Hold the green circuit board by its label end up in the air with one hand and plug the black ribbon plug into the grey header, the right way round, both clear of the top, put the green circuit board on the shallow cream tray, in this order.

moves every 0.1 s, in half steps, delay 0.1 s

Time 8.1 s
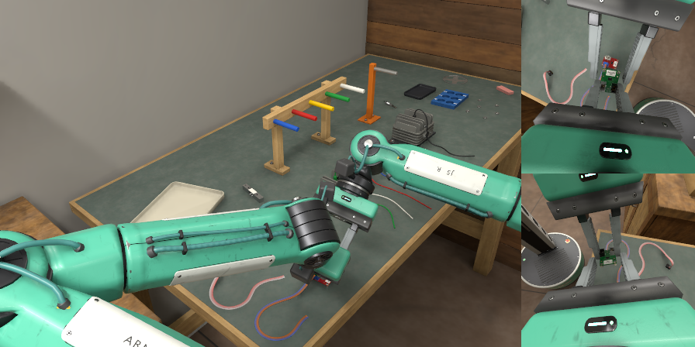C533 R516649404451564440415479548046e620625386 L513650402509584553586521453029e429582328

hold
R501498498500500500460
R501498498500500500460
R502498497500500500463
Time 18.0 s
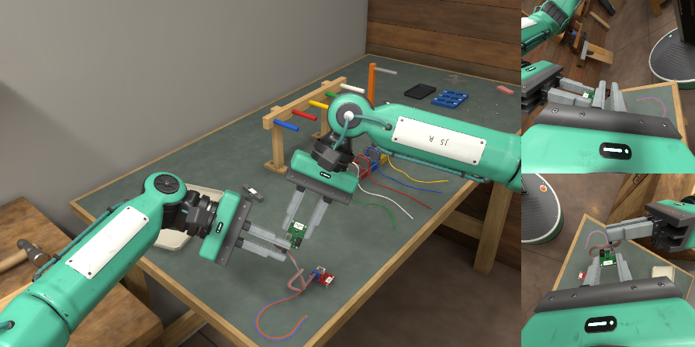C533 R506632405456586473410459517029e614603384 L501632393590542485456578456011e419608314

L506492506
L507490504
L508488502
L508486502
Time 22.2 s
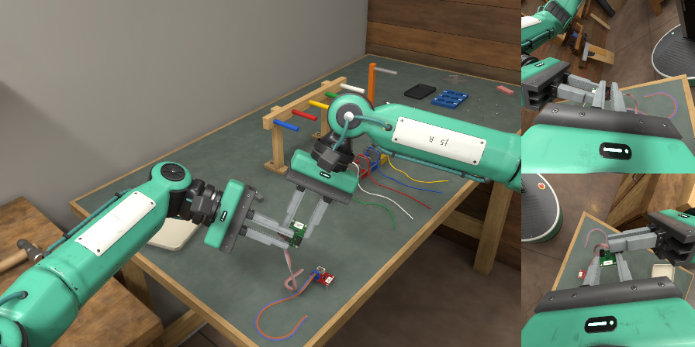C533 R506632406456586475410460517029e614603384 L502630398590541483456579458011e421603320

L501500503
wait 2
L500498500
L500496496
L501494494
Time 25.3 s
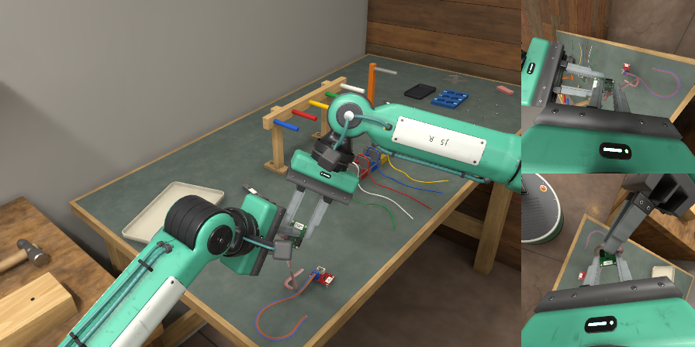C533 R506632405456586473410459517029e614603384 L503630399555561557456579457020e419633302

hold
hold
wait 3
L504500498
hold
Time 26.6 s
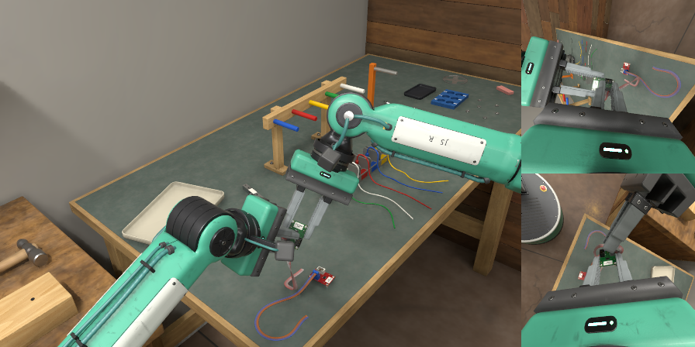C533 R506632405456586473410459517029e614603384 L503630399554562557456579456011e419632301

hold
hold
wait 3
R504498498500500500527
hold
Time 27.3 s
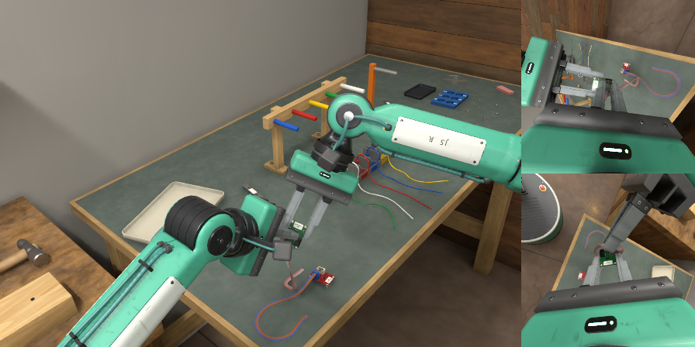C533 R505632405456586474410459517029e614603384 L503630399555562556456579457011e419632301

hold
hold
R509486501 L487504506498498499500
R519464507 L461516523495494497500
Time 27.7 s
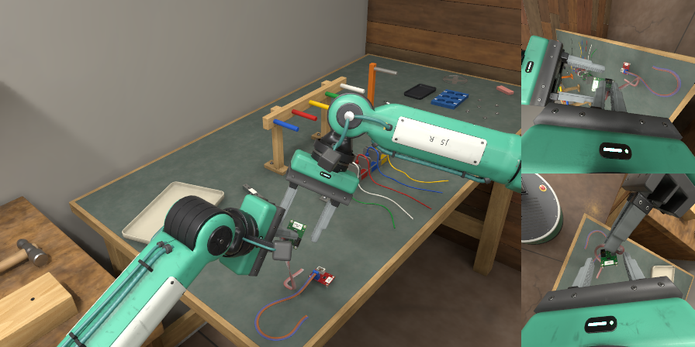C533 R506632405456586473410459517056e614603384 L502630399555562556456579457011e419632301

R528444515 L438524545487482490500
R534436518 L423526566474462482500
R532440517 L417524581464448474500
R528450512 L416524585464444471500
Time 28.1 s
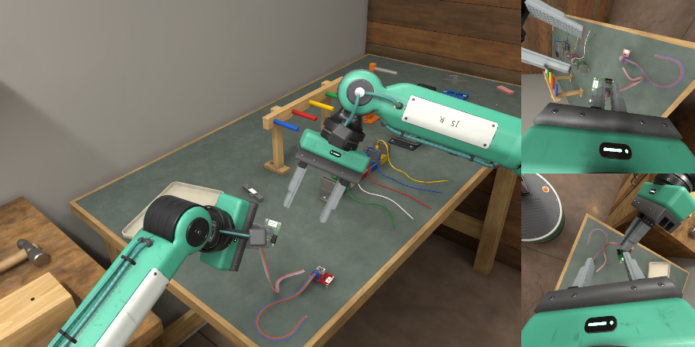C533 R511622408456586474410459517056e616598384 L490635408552564557470576443011e419632301

R519466507 L417524588466442471500
R508484502 L420522587468442472500
R503496499 L420524587469440470500
R502498497 L419524589472440469500e512424558
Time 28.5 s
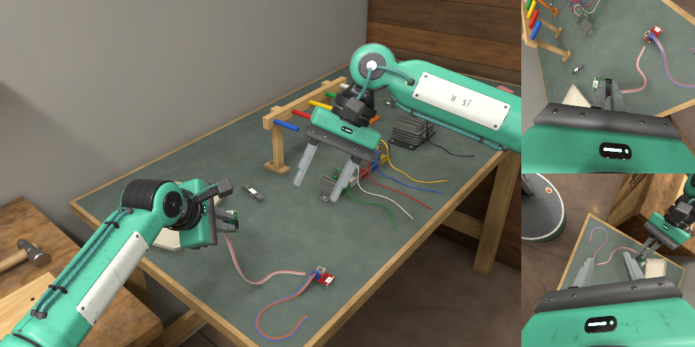C533 R514615410456586473410459517056e617595383 L472641427542569559514559421011e418618308

L422526588474440470500e518428567
L426530589474440470500
L429530583478440471500
L435532578481444473500
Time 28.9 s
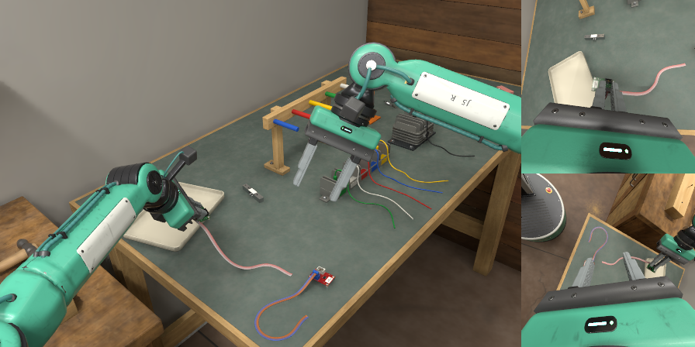C533 R514615410456586473410459517056e618595383 L455648446533573560559534427011e422602321

L441532567484450476500
L451534559487454478500
L459534550491458480500
L466536541493466484500
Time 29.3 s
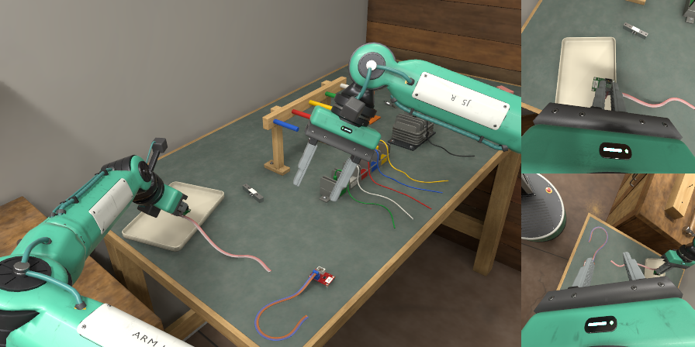C533 R514615410456586473410459517056e618595383 L442656462524576561587511451011e428595336

L477534531495476490500
L485532521496488495500
L490528513499494497500
L497524505
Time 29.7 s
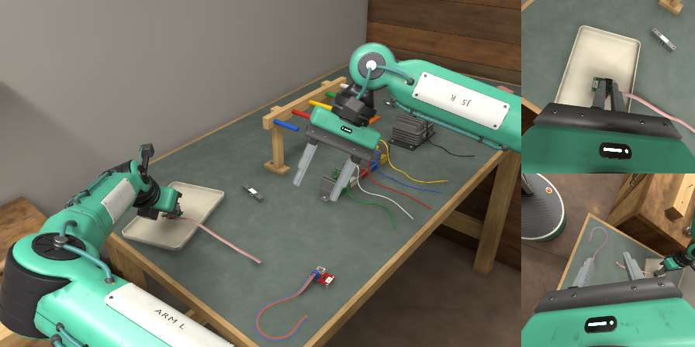C533 R514615410456586473410459517056e618595383 L436664469519577561595502468011e433596345

L500514500
hold
L502498497
hold
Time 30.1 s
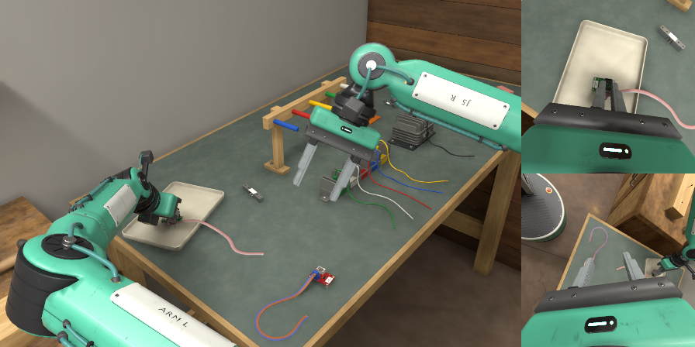C533 R514614410456586473410459517056e618595383 L435668470519576562595501469011e433598347

hold
hold
hold
L502494497
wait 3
L504496498500500500519
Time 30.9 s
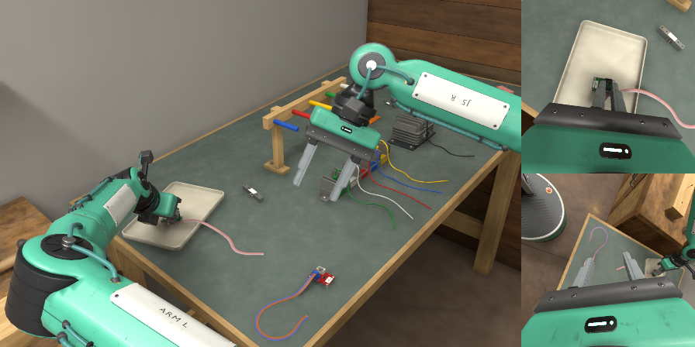C533 R514615410456586473410459517056e618595383 L435667470519576562595501469011e433598347

hold
hold
L501496498
L500480493
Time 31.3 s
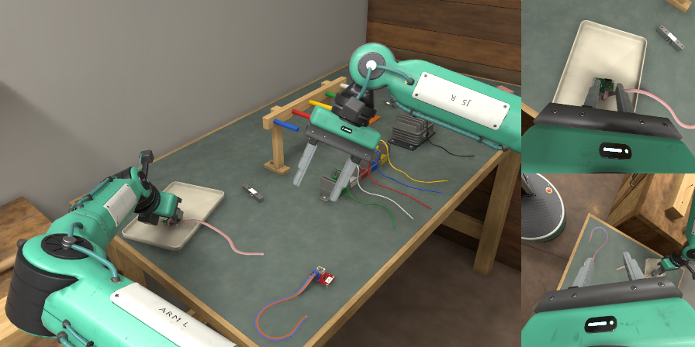C533 R514615410456586473410459517056e618595383 L435667470519576561595501469030e433598347

L499450483
L496426472
L493416465
L491426464
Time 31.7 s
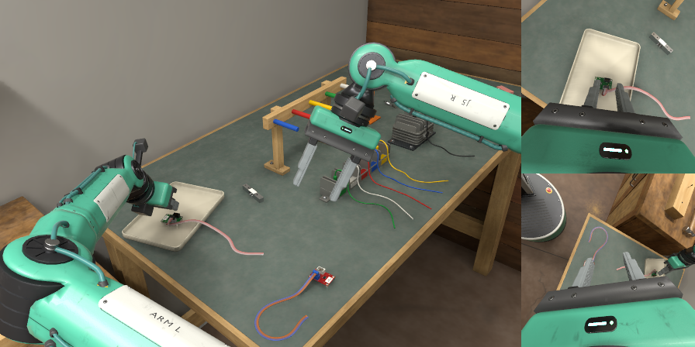C533 R514614410456586473410459517056e618595383 L434657467519576562595501469030e431595342

L493440468
L494460478
L499480490
hold
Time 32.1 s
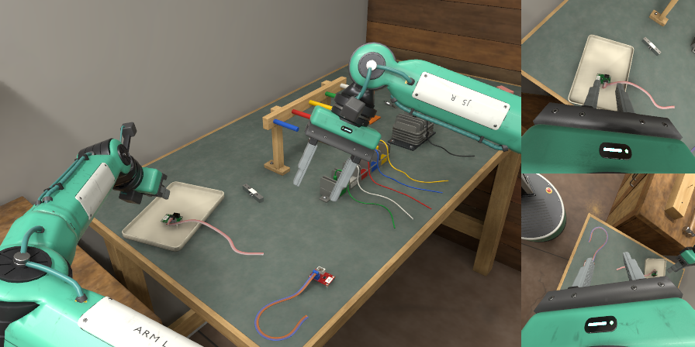C533 R514614410456586473410459517056e618595383 L432646461519576562595501469030e429592335

hold
hold
hold
hold
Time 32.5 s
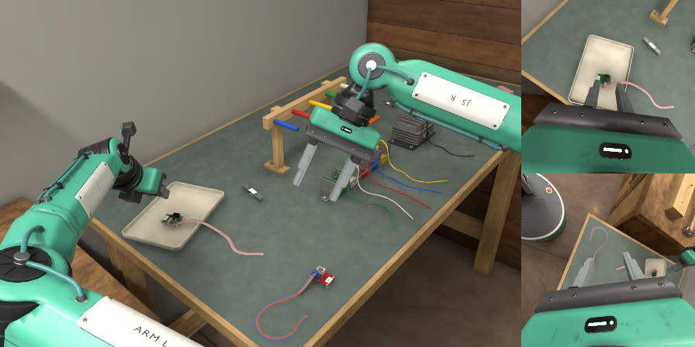C533 R514615410456586473410459517056e618595383 L432646461519576561595501469030e429592335

hold
hold
hold
hold
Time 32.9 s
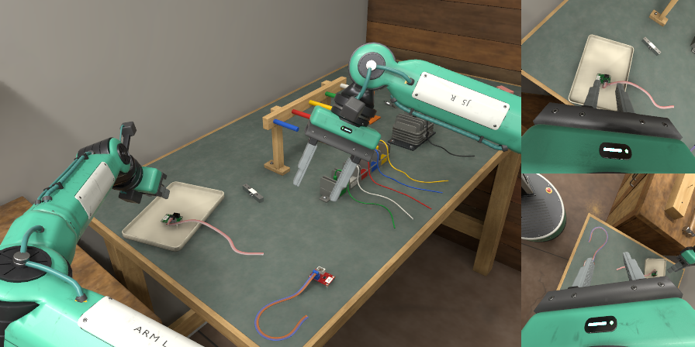C533 R514615410456586473410459517056e618595383 L432646461519576561595501469030e429592335

done
